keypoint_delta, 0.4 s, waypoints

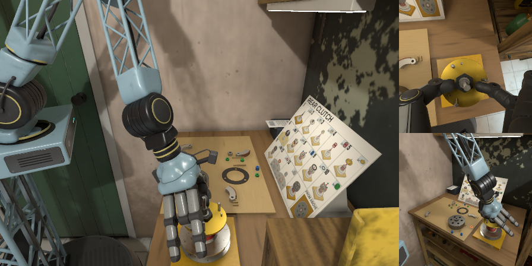R -7 450 433, 40 90 -15, -22 -6 -97, 39, tips 0 -33 157, 30 124 158, 0 29 159, -30 124 158. Camera 570, -2 46 89, 100 4 0

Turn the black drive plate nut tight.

R504489497493502515495504500t500498501i500502498m500505502r500502499
